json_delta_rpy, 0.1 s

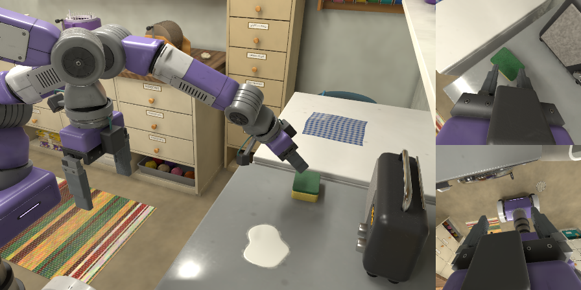R 425 66 199, 0 0 -100, 0 -100 0, 94. L 690 433 99, 49 44 -76, 67 -75 0, 42. Camera 793 -295 553, -34 80 -50, 92 40 0

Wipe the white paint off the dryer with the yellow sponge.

{"left": {"position": {"x": 5.8, "y": 4.7, "z": -6.4}}}
